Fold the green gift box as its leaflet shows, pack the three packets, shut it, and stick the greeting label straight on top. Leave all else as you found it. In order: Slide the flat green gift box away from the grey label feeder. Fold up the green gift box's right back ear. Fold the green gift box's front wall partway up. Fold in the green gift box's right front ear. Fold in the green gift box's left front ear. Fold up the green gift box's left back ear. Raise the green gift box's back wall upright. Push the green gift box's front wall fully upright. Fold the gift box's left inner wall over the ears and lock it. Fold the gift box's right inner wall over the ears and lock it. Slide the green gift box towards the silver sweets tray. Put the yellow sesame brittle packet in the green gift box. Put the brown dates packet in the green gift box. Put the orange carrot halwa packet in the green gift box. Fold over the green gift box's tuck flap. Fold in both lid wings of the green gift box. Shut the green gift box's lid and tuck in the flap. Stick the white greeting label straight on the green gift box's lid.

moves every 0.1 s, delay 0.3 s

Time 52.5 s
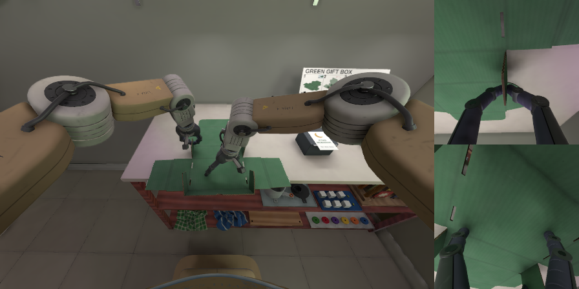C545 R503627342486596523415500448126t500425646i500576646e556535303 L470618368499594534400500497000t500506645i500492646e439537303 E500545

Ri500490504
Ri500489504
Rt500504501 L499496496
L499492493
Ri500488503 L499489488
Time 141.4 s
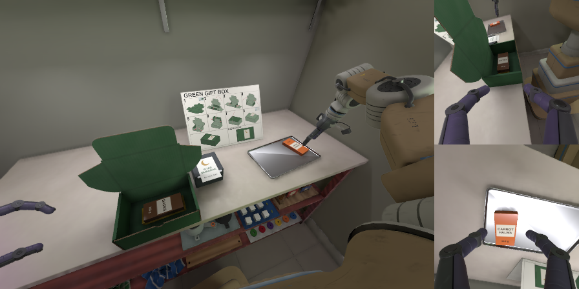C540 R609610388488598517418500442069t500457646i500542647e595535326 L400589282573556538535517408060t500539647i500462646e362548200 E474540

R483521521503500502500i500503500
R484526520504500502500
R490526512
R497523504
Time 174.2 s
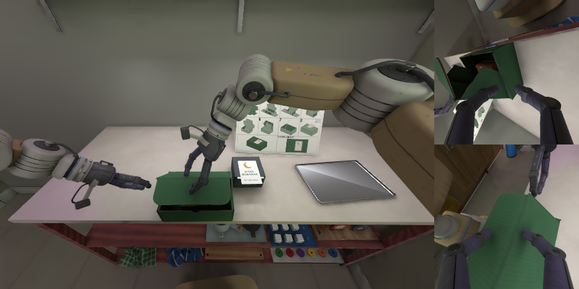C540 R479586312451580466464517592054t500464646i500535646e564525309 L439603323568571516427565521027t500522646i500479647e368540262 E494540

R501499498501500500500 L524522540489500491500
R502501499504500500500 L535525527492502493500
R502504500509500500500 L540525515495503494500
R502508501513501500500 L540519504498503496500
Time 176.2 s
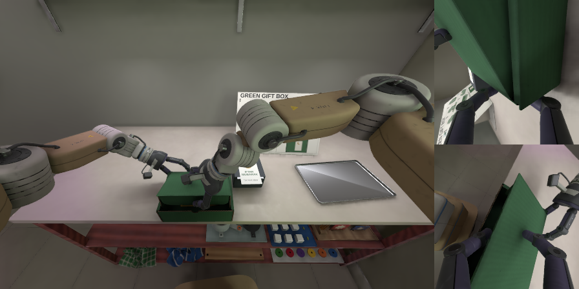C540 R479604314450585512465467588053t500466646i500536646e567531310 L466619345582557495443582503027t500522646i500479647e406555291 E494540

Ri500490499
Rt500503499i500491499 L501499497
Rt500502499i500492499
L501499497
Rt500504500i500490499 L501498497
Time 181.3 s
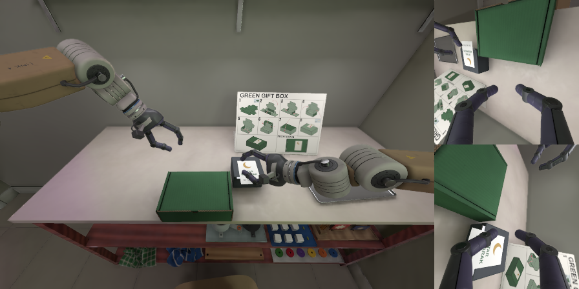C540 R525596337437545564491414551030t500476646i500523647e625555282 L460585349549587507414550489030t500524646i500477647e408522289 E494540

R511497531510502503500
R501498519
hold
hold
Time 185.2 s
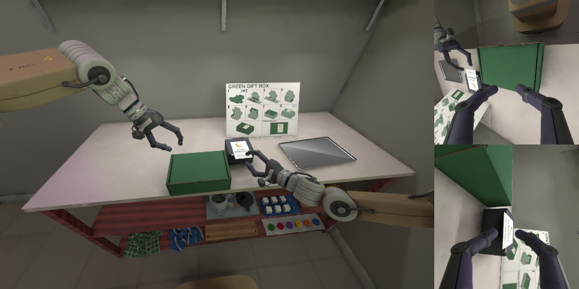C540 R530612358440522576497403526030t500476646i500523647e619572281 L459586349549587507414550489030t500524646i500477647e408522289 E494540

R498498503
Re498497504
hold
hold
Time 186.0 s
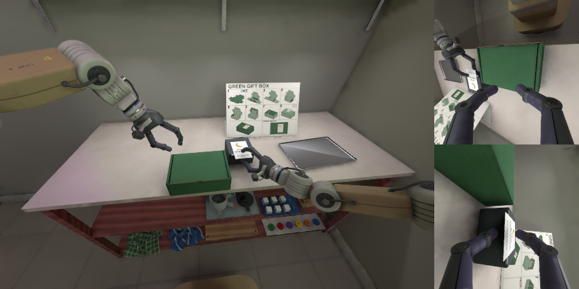C540 R527614364439523576497403526029t500477646i500522647e614574286 L459586349549587507414550489030t500524646i500477647e408522289 E494540

Rt500504500i500495500
Rt500504500i500495500
Rt500504500i500495500
Rt500504500i500495500
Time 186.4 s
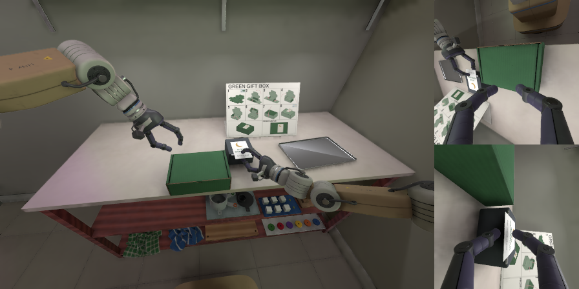C540 R527614364439523576497403526017t500482646i500516647e614574286 L459586349549587507414550489030t500524646i500477647e408522289 E494540

Rt500504500i500495500
Rt500504500i500495500
Rt500504500i500495500
Rt500504500i500495500
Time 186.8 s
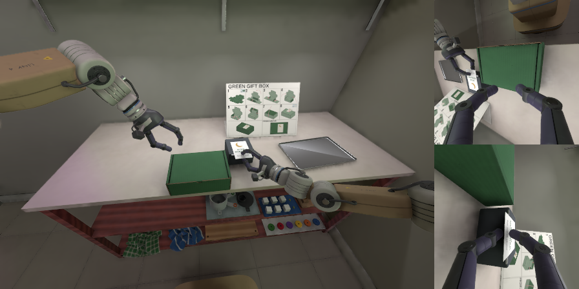C540 R527614364439523576497403526007t500487646i500511647e614574286 L459586349549587507414550489030t500524646i500477647e408522289 E494540

R500498499t500504500i500499499
R499494500t500504500i500500499
R499488502t500501499i500494498
R499481505t500504497i500488495
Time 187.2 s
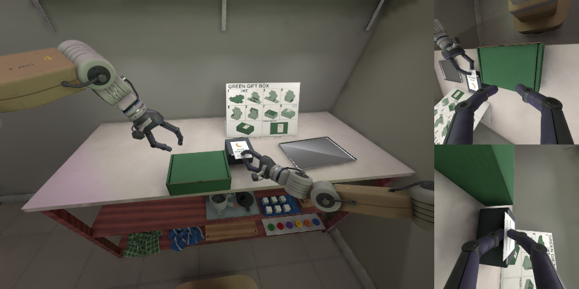C540 R527614364439523576497403526000t500491646i500508647e614574286 L459586349549587507414550489030t500524646i500477647e408522289 E494540

R499477507t500508496i500482492
R498468506t500513494i500484492
R498461499i500488494
R498461481i500492496
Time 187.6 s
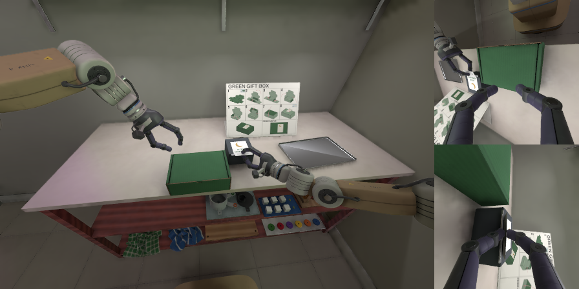C540 R527609365439524576496404527000t500486647i500501645e615571287 L459586349549587507414550489030t500524646i500477647e408522289 E494540

R495475465t500513494e511490493
R478485466e496502503
R459492473e478514516
R448498479e464523522
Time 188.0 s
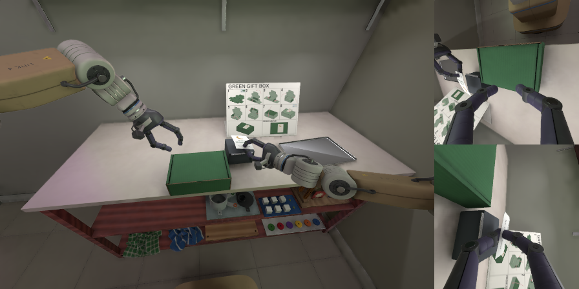C540 R526596360440523576497403526000t500488647i500499643e619566285 L459585349549587507414550489030t500524646i500477647e408522289 E494540

R445499480e457525522
R445499480e451526520
R448499481e449525516
R453499483500501500500e451521512
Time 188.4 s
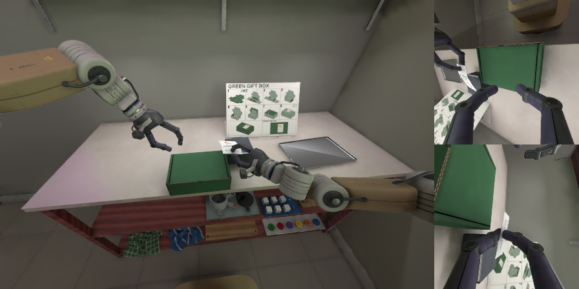C540 R507595350440523576496403526000t500488647i500499643e607573292 L459586349549587507414550489030t500524646i500477647e408522289 E494540

R462499486e458516508
R478499491
hold
hold
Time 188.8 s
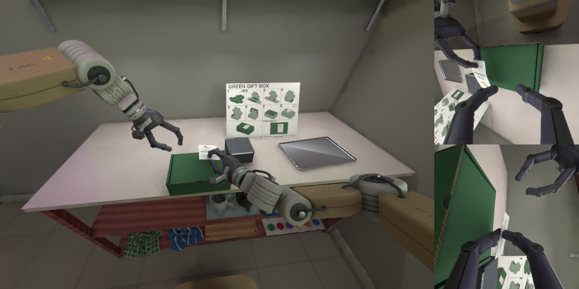C540 R488595344440523577496404526000t500488647i500499643e588582297 L460586349549587507414550489030t500524646i500477647e408522289 E494540

hold
hold
hold
R501498498i500490495
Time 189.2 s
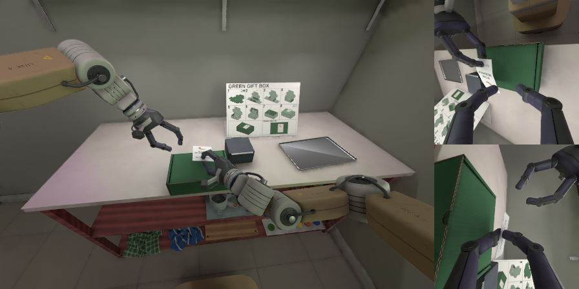C540 R486595343440523577497404526000t500488647i500499643e586583297 L459585349549587507414550489030t500524646i500477647e408522289 E494540

hold
hold
R501499498
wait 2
R499501499498499497500 L510505506
R498503499494498494500 L520512514
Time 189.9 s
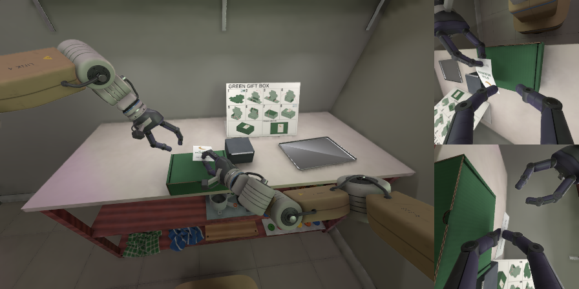C540 R486594343440523577497404526000t500488647i500499643e586583297 L459585349549587507414550489030t500524646i500477647e408522289 E494540

R498504500492498492500 L529518520
R499505499490498491500 L531520522500500500500
R499505499491498492500 L529518521
R501505499493499493500 L524514517
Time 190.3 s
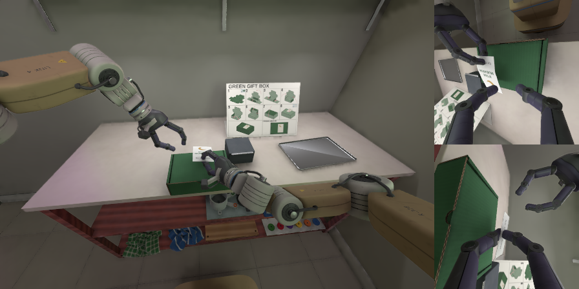C540 R486596343440530575491405531000t500488647i500499643e587579299 L465589353550587506414550489030t500524646i500477647e420525293 E494540

R501504499495499495500 L515508509
L506502502
Rt500512495i500489494
R499499498500500499500
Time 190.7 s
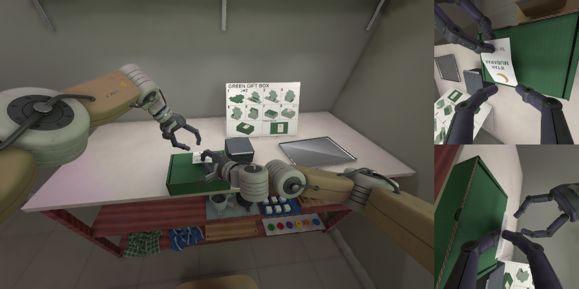C540 R485598343443543570482410540000t500488647i500499643e584580299 L475596361549587505414550489030t500524646i500477647e439536294 E494540

hold
R499499499
hold
hold
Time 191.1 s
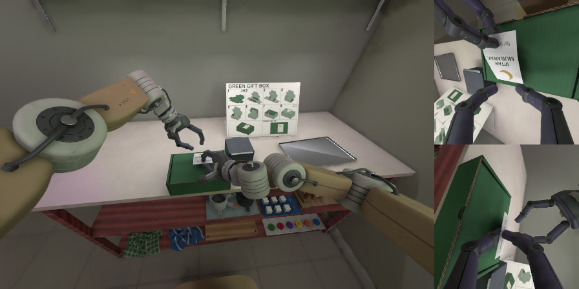C540 R486598343443545569480411542000t500488647i500498643e584580299 L476597362549587506414550489030t500524646i500477647e439536294 E494540

hold
L499498496
L499498495
L499498495
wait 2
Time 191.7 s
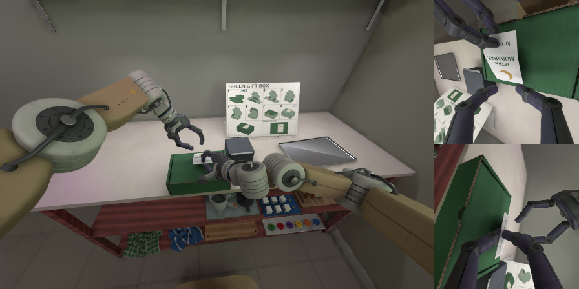C540 R485598343443545569480411542000t500488647i500498643e584580299 L476597362550587506414550489030t500524646i500477647e439536294 E494540

R499503498 L509504496
R499508498500499500500 L519510496e506507500
R500510498 L520513496e508510500
R501509498 L514513496
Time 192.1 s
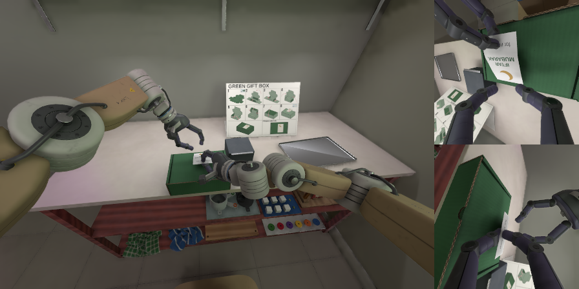C540 R485599343443545569480411542000t500488647i500498643e584580299 L476596362550587506414550489030t500524646i500477647e440536294 E494540

L508514496
L504513496
Ri500488493 L501511497e497507501
R499499499 L499508497
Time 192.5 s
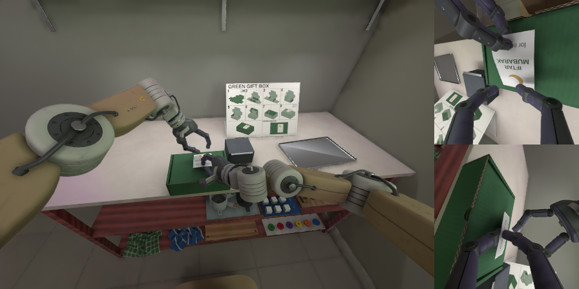C540 R485603343443545568479411542000t500488647i500498643e586581298 L484603362549587506414550489030t500524646i500477647e442540294 E494540

L498507497
L499507497
L500506496
Lt500507503
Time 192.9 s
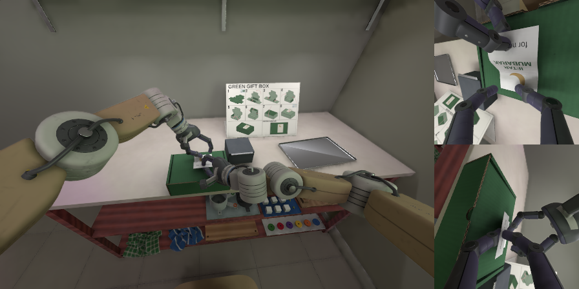C540 R485604343443545568480411542000t500487647i500498643e586581298 L484607362549587506414550489028t500521645i500477647e441541294 E494540

L500503496t500509504
Lt500511504
R499497500t500509497i500491495 Lt500512504
R497490505t500503499i500497498 Lt500514504
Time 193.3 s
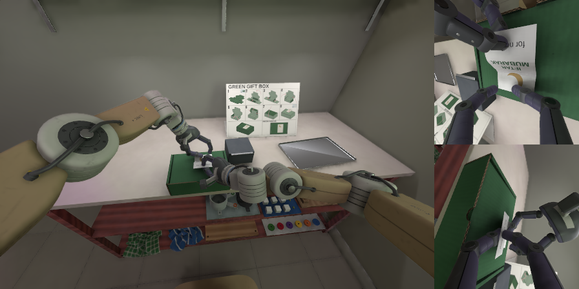C540 R485604343443545568479411542000t500487647i500498643e586581299 L484608362549587507414550489023t500517643i500477647e441542295 E494540

R496484510t500499500i500501500 Lt500515504
R495482509t500497499i500503500 Lt500516505
R496484505t500495499i500505500 Lt500517505
R497490498t500486498i500523502 Lt500518505
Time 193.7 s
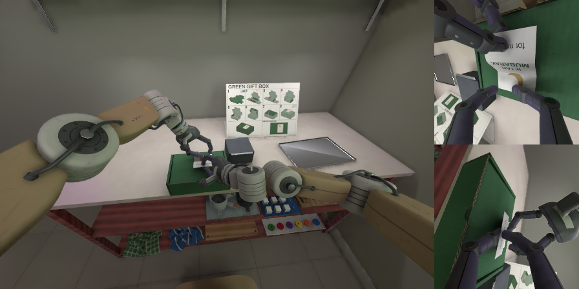C540 R485601345443545568479411541000t500487648i500499643e584580300 L484608362549587507414550489024t500518644i500477647e441542295 E494540

R499496492t500476497i500536503 Lt500518505
R500500490t500472496i500538503 Lt500519504
R501502492t500473495 Lt500520504
R502501493t500482495 Lt500521504
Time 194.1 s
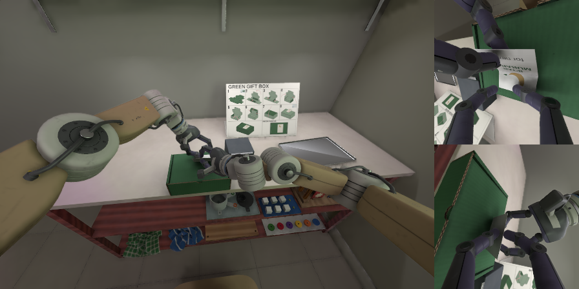C540 R484597346443545568479411541020t500474647i500510644e582579301 L484608362549587507414550489025t500519645i500477647e441542295 E494540

R501500492t500490497 Lt500522504
R501499493t500498499 Lt500522504
R500499496t500511503 Lt500522504
R500499496t500514504e499498502
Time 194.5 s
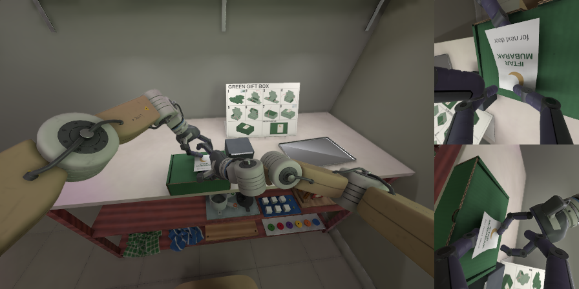C540 R484598344443545569480411541081t500443642i500541646e583580300 L484608362549587507414550489027t500520645i500477647e441542295 E494540

R500498494t500512503 Lt500522504
hold
hold
hold
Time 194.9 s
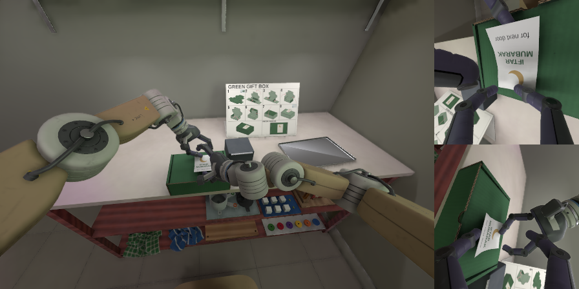C540 R484597342443545568480411541073t500452645i500542646e582580300 L484607362549587507414550490027t500521645i500477647e441542295 E494540

hold
hold
Lt500523504
R498499499
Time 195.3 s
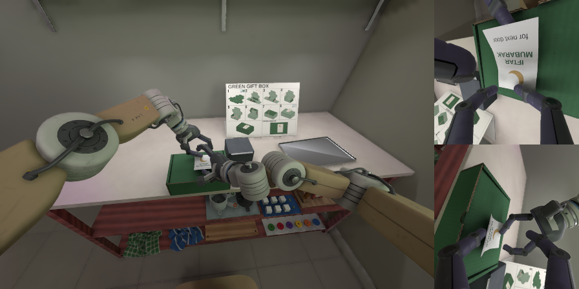C540 R484597341443545568480411541070t500456646i500542646e582580300 L484607362549587507414550490028t500521645i500477647e441542295 E494540

hold
hold
hold
R507495492 L501497496
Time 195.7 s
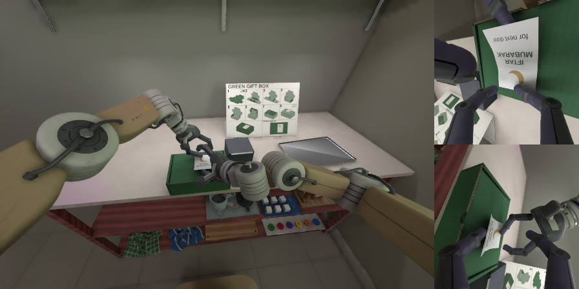C540 R484597341443545568480411541070t500456646i500542646e582580300 L484607362549587507414550490028t500521645i500477647e441542295 E494540

R516492485502500500500 L504488496
R528492488506498501500 L505482493
R537494495509495502500 L504484489t500511501
R546493502512493503500 L504492478t500494499
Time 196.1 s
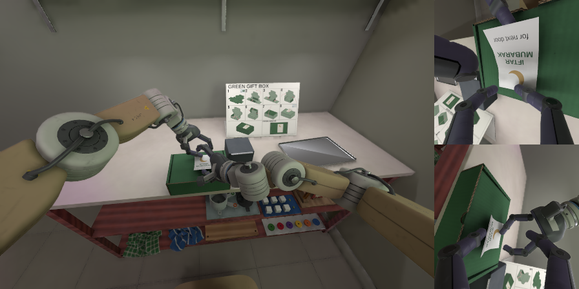C540 R486596339443545569480411541070t500456646i500542646e584581299 L485606362549587506414550490034t500528647i500477647e442540294 E494540

R547492506514493503500 L504502468t500483498
R547492508515494503500 L501509472t500482497
R545493508514494503500 L498515485t500488498
R540495507513494503500 L497517493
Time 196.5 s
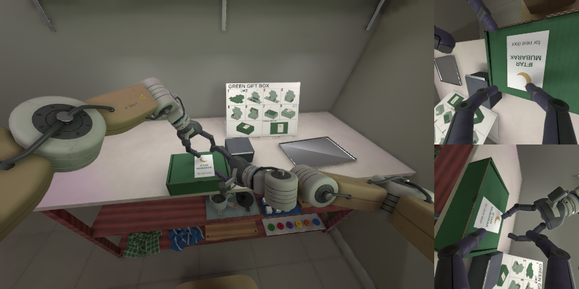C540 R501594338437535569480406528070t500456646i500542646e608579287 L487602356550587507414550489046t500539648i500477647e432532294 E494540

R531496505510495502500 L497513496
R517498502506498501500 L497507497
L499503498
L502494498t500506502
